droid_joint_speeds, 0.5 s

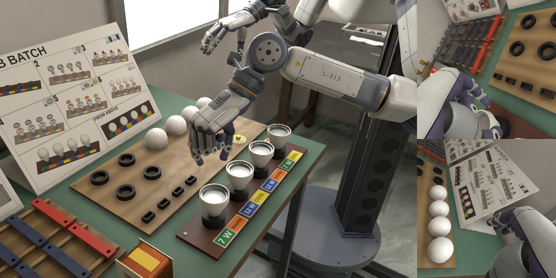R joints 14 13 -46 128 -3 -75 25, 449 29 988, 30 16 -94, 83 44 34, 96, tips 15 -12 123, 21 106 124, 4 106 125, -13 107 122, -28 104 102. L joints -2 49 8 110 26 -77 28, 483 495 945, -4 14 -99, -93 -37 -1, 20, tips 15 -22 124, 15 -72 126, 6 -44 74, -10 -40 66, -21 -39 59. Torso joints 782. Base. Camera 489 1061 1358, 0 -84 -55, -100 -1 1

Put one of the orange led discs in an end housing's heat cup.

[0.00, 0.00, 0.00, 0.00, 0.00, -0.01, 0.00, 0.00, 0.000, 0.000, 0.000, 0.000, 0.000, 0.000, 0.000, 0.000, 0.000, 0.000, 0.000, 0.000, 0.000, 0.000, 0.000, 0.13, -0.23, -0.39, 0.17, -0.18, -0.03, 0.12, 0.93, 0.000, -0.013, -0.002, 0.002, 0.014, -0.004, 0.000, 0.000, -0.005, 0.000, 0.000, -0.004, -0.001, 0.000, -0.002, -0.002, 0.000, 0.000, 0.000]
